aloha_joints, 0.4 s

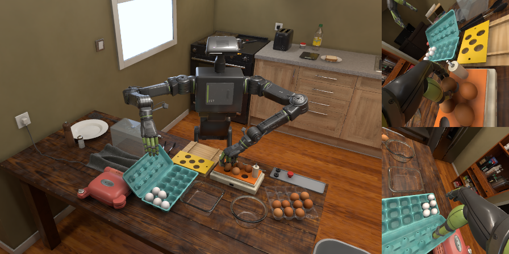R joints 79 69 -62 98 -98 71 -169, 523 -351 1056, 0 1 -100, 96 30 0, 96, tips 15 -12 123, 21 106 124, 4 106 125, -13 107 122, -28 104 102. L joints 93 40 -117 109 93 -21 -17, 427 36 877, 9 -12 -99, -18 97 -13, 35, tips 15 -22 124, 24 -72 125, 6 -71 126, -10 -43 56, -22 -42 51. Torso joints 421. Base. Camera 1746 -165 1910, -86 0 -52, -1 100 1
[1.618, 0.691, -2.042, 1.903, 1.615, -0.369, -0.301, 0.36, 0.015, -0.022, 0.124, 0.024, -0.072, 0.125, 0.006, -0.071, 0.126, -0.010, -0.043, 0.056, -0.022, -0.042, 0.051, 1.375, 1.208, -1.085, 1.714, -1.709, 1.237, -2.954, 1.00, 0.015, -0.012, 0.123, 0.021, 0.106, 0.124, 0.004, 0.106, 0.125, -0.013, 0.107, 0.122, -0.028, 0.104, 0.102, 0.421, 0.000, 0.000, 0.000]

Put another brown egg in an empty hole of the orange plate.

[1.592, 0.675, -2.082, 1.880, 1.572, -0.305, -0.295, 0.21, 0.016, -0.034, 0.122, 0.023, -0.066, 0.124, 0.006, -0.065, 0.124, -0.010, -0.043, 0.056, -0.021, -0.042, 0.051, 1.376, 1.208, -1.085, 1.714, -1.709, 1.238, -2.954, 1.00, 0.015, -0.012, 0.123, 0.021, 0.106, 0.124, 0.004, 0.106, 0.125, -0.013, 0.107, 0.122, -0.028, 0.104, 0.102, 0.421, 0.000, 0.000, 0.000]
